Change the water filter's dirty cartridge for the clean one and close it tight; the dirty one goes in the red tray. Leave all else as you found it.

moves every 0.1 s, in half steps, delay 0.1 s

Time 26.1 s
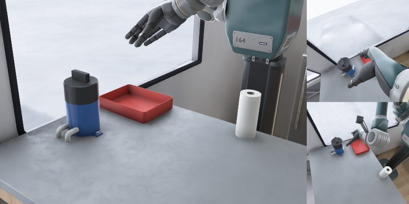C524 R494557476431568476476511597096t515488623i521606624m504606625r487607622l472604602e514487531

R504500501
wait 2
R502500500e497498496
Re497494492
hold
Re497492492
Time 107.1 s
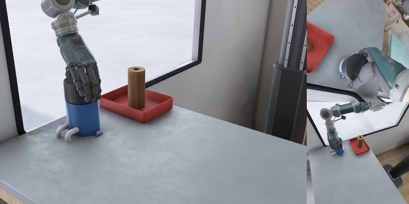C524 R459588477484598516569522431096t515482620i522611622m504612622r487612618l472610599e508519534

R504500501500492500500t500505503r500496503
R504500501500492500500t500503502i500496502m500495502r500495502
R506500501500494500500t499500500m500494501r500493501
R506498501500496500500t499500500i500498501m500495500
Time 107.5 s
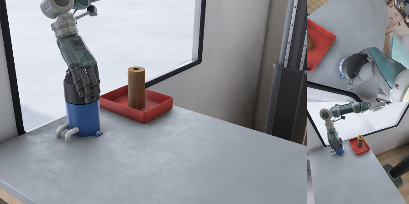C524 R458589477483597515573522436096t516487623i521604625m504606625r487607622l472602603e508519532

R504498501500496500500i500495501m500495500r500495500l500504498
R504498499500502500500t500501500m500495500r500496500
R502498500500528500500i500502499m500495500r500495500
R502498500500560502500i500504499m500495500r500495500
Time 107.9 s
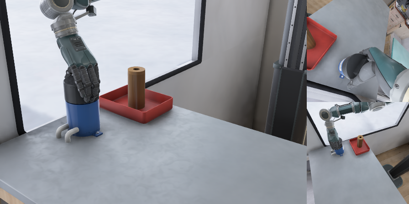C524 R458589477484597515572522434096t516486622i521600626m504599625r488600622l472606601e509519533

R500498502500588500500t499500500m500495500r500495500
R498498502500604500500t500506502i500494501m500499500l500499501
R496498503500608500500t501522504i500486503m500495500l500498501
R496498503500608500500t501535504i500480503m500490500
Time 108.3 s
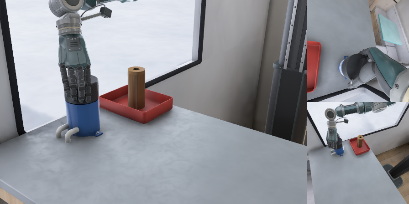C524 R458589477496597522516523404095t515488623i521600626m504598625r488594622l472605602e512527547

R498500502500608500500t501537502i499479502m500486500
R498502502500608500500t500537502i499475501m500481499r500499500l500501499
R498502502502610498500t500537502r500496500
R499502504502612498500l500502499
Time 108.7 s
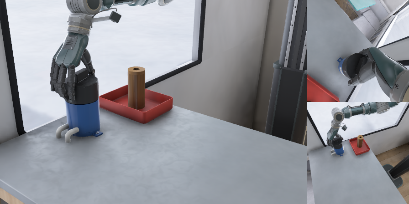C524 R458589477513598518442522421091t516493624i521598626m504598625r488593622l472604602e516533553

R499502506502612500500
R501502506502612500500t500539502r500495500
R501502508502612498500
R503504508502614498500l500499501
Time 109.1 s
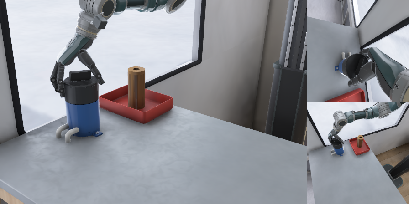C524 R458589477522598502403522489091t516491624i521597626m504597625r487590622l472606601e521538546

R505504507502614498500
R507504507501612496500
R509504507501612496500t499540502r501496500l500498501
R509504505501614496500e496466417
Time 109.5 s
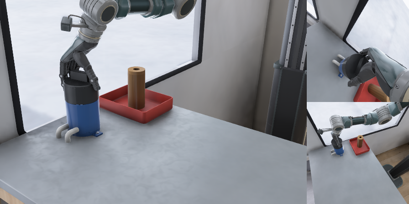C524 R458589477515598484427522565091t516491624i521597626m504597625r487590622l472605602e525538530

R511504504501614496500
R512504502499612496500l500501499
R512506502499598496500
R512504500499580496500
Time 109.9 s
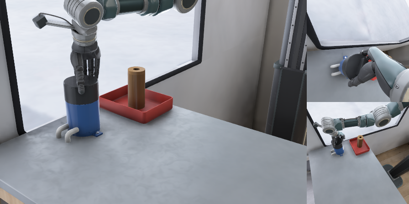C524 R458589478498598478498522598091t514491624i521597626m504597625r487590622l472604602e523528515

R512504500499550496500t500540503l500502499
R510504500497520496500
hold
hold
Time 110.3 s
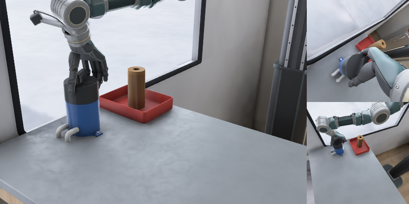C524 R458589478492597479528522594092t514490624i522597626m504597625r487590622l471606601e521523512

R504498501500500500500
Rt502540503
hold
hold
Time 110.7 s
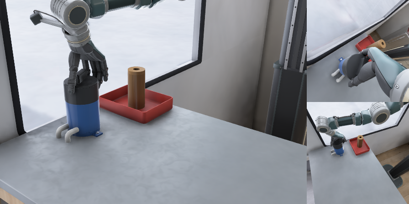C524 R458589478492598480527522594091t514491624i521597626m504597625r487590622l471606601e521523512

R504498501500500500500
hold
hold
hold
R506502501498504498500t502531504i498482501m500486500r501497500
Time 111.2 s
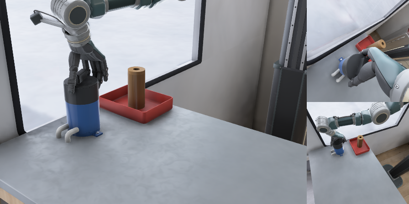C524 R458589478492598480527522594091t514491624i521597626m504597625r487590622l471606601e521523512

R510504500497508496500t501512503i499493501m500495500r500499500
R510504500497508496500t500499500i500501500m500501500r500501500
R508502501498508498500t499500499m500501500l500501499
R509498503500508498500t499499499i500501500m500501500r500502500l500503498
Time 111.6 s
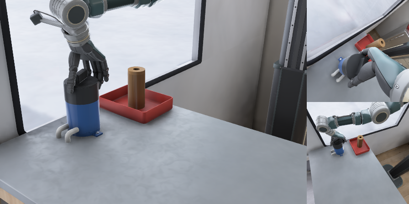C524 R458589478492597479532523592096t514487623i522599625m505599625r487591622l471606601e521522511

R509496503500502500500t500498498i500501500m500502500r500503500l500504498
R504492501498474500500t500495497i500505499m500506500r500506500l500505496
R501492504498442500500t500493496i500511496m500512497r500513500l500505496
R499494504500416500500t501495498i499509496r500517497l500504497
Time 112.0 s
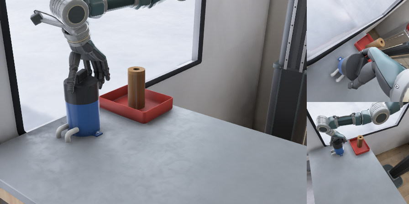C524 R458588477495597478521523595096t514484620i522603625m505603625r487596622l472610599e523527514

R498500502500402502500t501498500m499506498r500513497l500503498
R498502500498406502500t501501501l500499500
R500502500498424500500i500501500l500497502
R502500500500456500500i500501500
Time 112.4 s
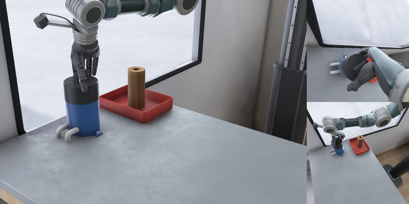C524 R458589478510597480457522587096t515482620i521611621m504612622r487612619l472611597e525536525

Rl500499501
hold
hold
R502500502500496500500t500502501i500496502m500497501r500497502l500497502
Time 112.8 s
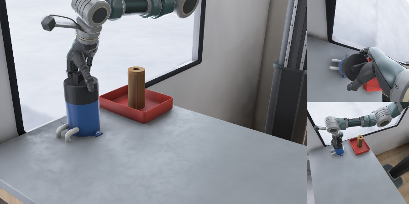C524 R458589478512597481446522581096t515482620i521612621m504612622r487612619l472610598e525536526

R502502502500492500500t500504503i500494503m500495503r500495503l500495503
R502502502500492500500i500494503r500494502l500495503
R502500500498494500500t500505502i500495502m500496501r500494501l500496503
R502500500498494500500t500507502i500496501m500494500r500495500
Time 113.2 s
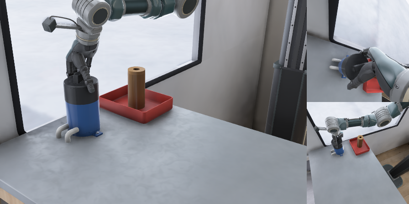C524 R458589478513597482442522579096t515485622i521606624m504607625r487606621l472605602e525537527

R504500501500496500500t500501500i500497501r500495500
R504498501500496502500t500499499i500495500m500494500r500495500l500498501
R502498502500500502500i500494500m500494500r500495500l500497502
R504498501500518500500t499498500i500495500m500494501r500495500l500499501
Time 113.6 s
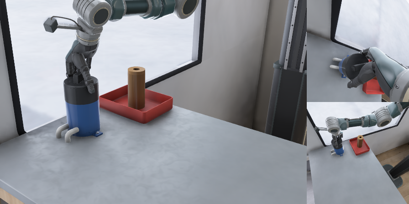C524 R458590478513597482440522577096t516487622i521600625m504600625r487599621l472602604e526537528

R506498501500536500500i500501500m500494500r500495500
R508498499500540500500i500498500m500499500r500494500l501498501
R506498499500538500500t501515503i500490501m500497500l501494503
R506498501502534500500t501529504i500482501m500492500l500493503
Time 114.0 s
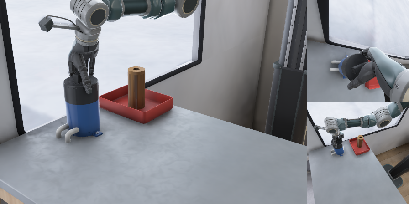C524 R458590478509597479460523589096t514485622i521598625m504597625r487592621l472599605e525535522

R506500501502532500500t502539503i499477501m500488500
R506500501500530498500t503535502i498477501m500487500
R507500503500526498500t504540503i497471499m500481499r500496500l500496501
R507500503500524500500t505539503r500494500l500495501
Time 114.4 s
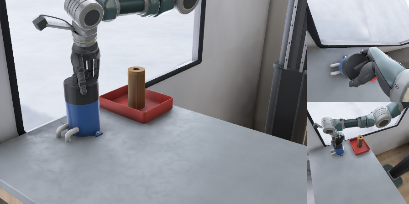C524 R458590478504598478481522596090t512492623i523597625m505597625r488591621l472593608e525532518

R506500501498522500500
R506500501498516498500t506541503r500495500
hold
hold
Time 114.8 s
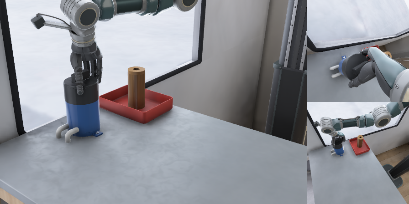C524 R458589478501597478493522597091t513489623i522596625m504596625r487588621l472588609e524530516

R506500499500508500500
R506500499500516500500t506542503
R506500501500518498500
R508500501500516498500
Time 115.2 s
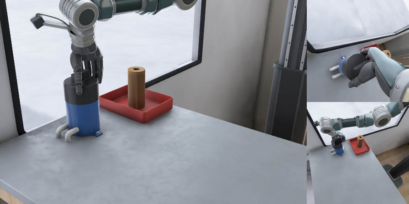C524 R458589478499598478499522598091t511489623i523596625m505596625r487588621l472588609e524529515

R508500501500512498500t511542504
Rt514542504m498482499
hold
Rt517543504i495473499
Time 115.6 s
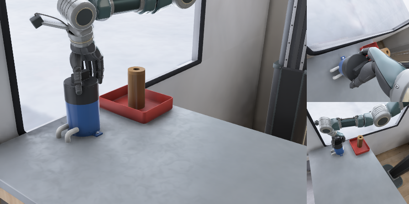C524 R458589478499598478502522597092t509489623i524595625m506596625r487588621l472588609e524529515

R504498501500500500500
Rt518543504
hold
hold
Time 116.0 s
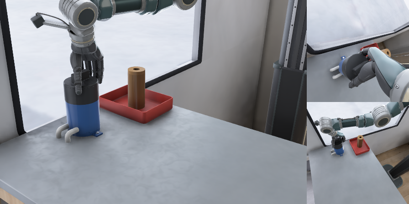C524 R458589478499597478499522597092t512489623i523596625m505596625r487588621l472588609e524530516

R502498502500500500500
Rt517543503i495472499m498482498r501496500
hold
R502498500
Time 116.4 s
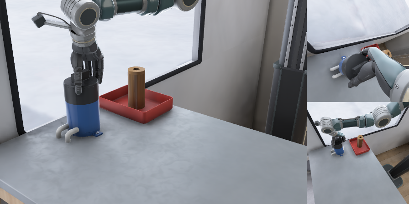C524 R458589478499597477496523597092t514489623i522596625m504596625r487588621l472588609e525531516

Rt514540503i497473499m499484499
R504500499t507519504i498487501m499492500r501498500
R504500499499508496500t500499500i500500501m500499500r500501500
R504500499499504496500i500501500m500501500l500501500
R504500499501498496500t501499499i499501500m500501500r500502500
R504500501502492498500t502498499i499501500m500501500r500502500l501500500
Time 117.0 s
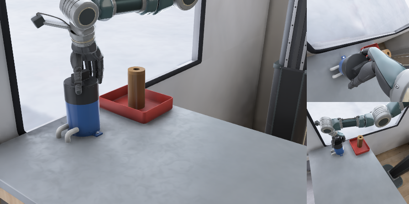C524 R458590478500597477496523597096t513486622i523598625m504598625r487589621l472589609e524530516

R504500501500492500500t501496498i499502500m500503500r500504500l501501500
R502484502498482500500t500492495i499512497m500515497r500511500l500509497
R500460502498466500500t502487492i499519492m500519493r501522497l500516493
R498440502500444500500t500485490i499518490m500518491r501523493l499525485
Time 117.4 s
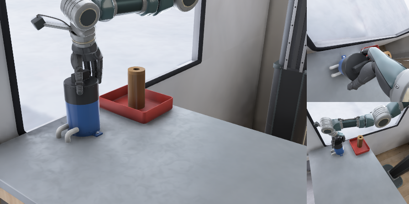C524 R458588477503597478485523596096t515480619i522607623m504608624r487598622l472595607e525532519

R498430502500422500500t499490494
R505426495498412502500t499497498r500510494
R517426483498416502500t500502501i500501499r500506496l500505496
R540440463492438512500t501504502e503518540
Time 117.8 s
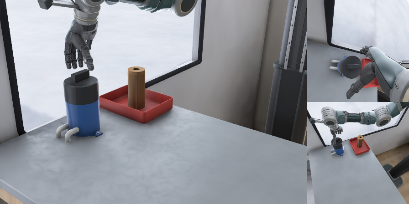C524 R459573477514597483435522573096t514469612i521621614m504621616r487619614l472616593e524536529

R565462442476468528500e532538535
R584480433462484541500
R586488435455488546500
R584492435451488549500
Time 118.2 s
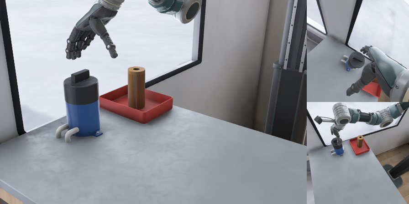C524 R472565464498594467415516550096t515473614i521621614m504622616r487622612l472617592e535547538

R582494434451490549500e571546547
R575496439460490539500
R562498447472492527500
R541498465482496515500
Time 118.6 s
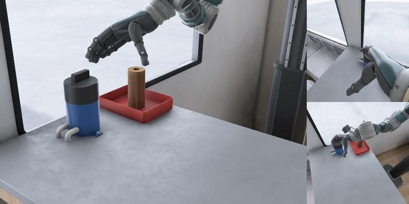C524 R488563450475575439408502540096t515473614i521621614m504622616r487622612l472617593e548554545

R518498485
hold
hold
hold
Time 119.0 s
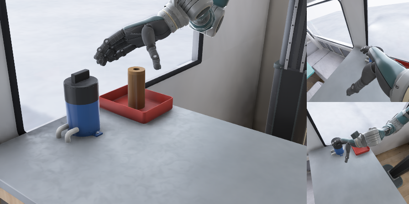C524 R491563446473571435408500539096t515473614i521621614m504622616r487622612l472617593e549555545

R504500501
hold
R504502499
hold
hold
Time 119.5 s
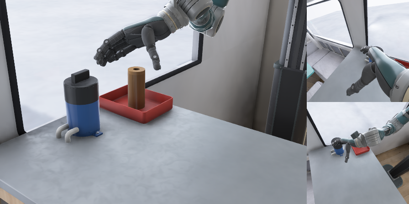C524 R491564446473571435408500539096t515473614i521621614m504622616r487622612l472617593e549555545

hold
hold
hold
hold
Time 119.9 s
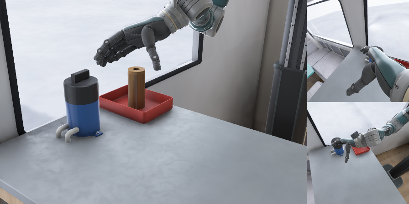C524 R491564446473571435408500539096t515473614i521621614m504622616r487622612l472617593e549555545

hold
hold
hold
hold
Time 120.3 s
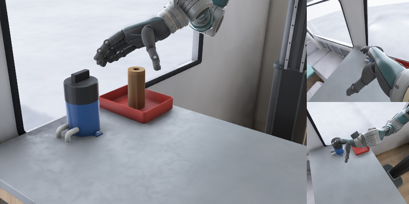C524 R491564446473571435408500539096t515473614i521621614m504622616r487622612l472617593e549555545

done
